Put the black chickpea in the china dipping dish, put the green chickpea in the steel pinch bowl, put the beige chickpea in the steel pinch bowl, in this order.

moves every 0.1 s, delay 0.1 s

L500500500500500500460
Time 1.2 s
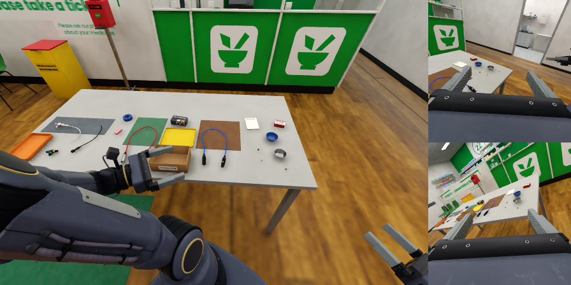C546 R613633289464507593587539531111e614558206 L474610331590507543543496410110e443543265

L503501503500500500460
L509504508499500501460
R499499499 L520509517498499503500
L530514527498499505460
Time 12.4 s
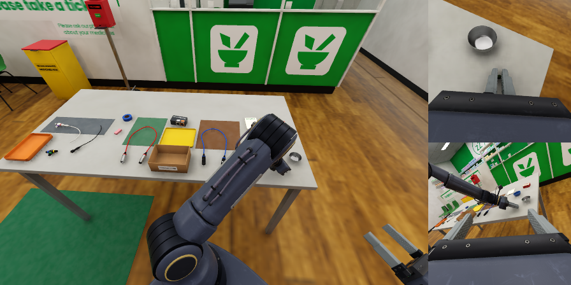C546 R613633289464507593587539531111e613558206 L592682377567571522531500405008e535577322

L495469518500500499500
L492473530e491495507
L490485537500500499500e495507513
L490498535e497516517
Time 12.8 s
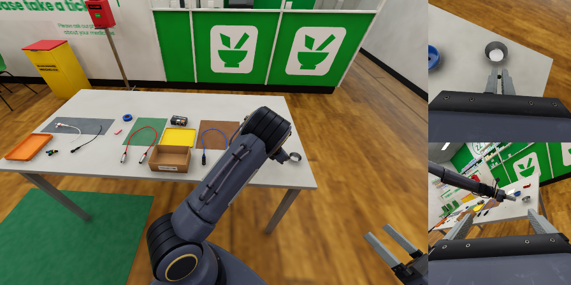C546 R613633289464507593587539531111e614558206 L591672385567571522531500405008e531573323

L492506529501500499500e498519517
L494508519501500499500
L496507511
L498503504
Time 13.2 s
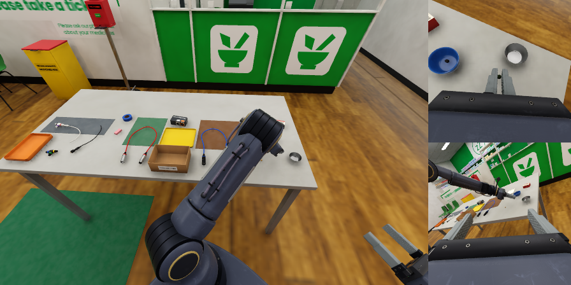C546 R613633289464507593587539531111e613558206 L587674397568570522531500405008e530579329

hold
hold
L503495498
L509490496
L521490492
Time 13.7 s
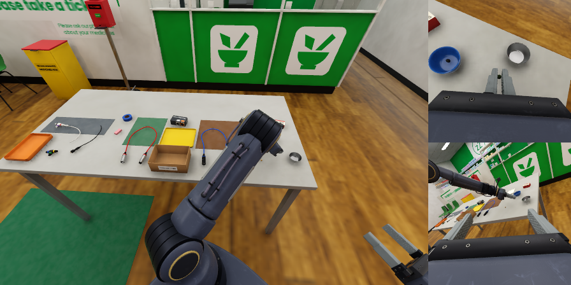C546 R613633289464507593587539531111e613558206 L588674398568570522531500405008e530580330

L531494489
L533500487
L529505489
L518507493e513512494
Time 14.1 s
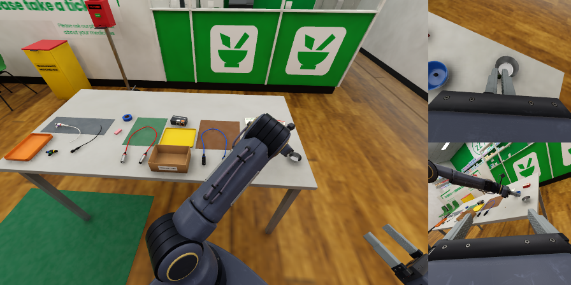C546 R613633289464507593587539531111e613558206 L598672395568570522531500405008e535581326

L510506496
L504503498
hold
hold
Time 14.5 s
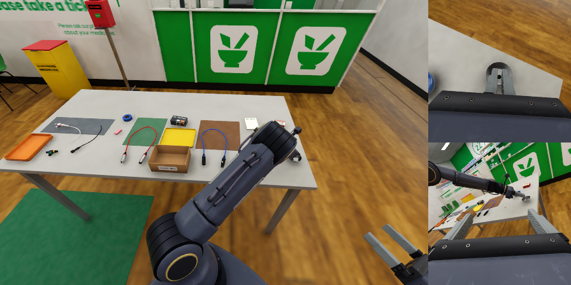C546 R613633289464507593587539531111e613558206 L605675392568570522531500405008e538584324

hold
L502504500
L505510501
L506514502
L505514502
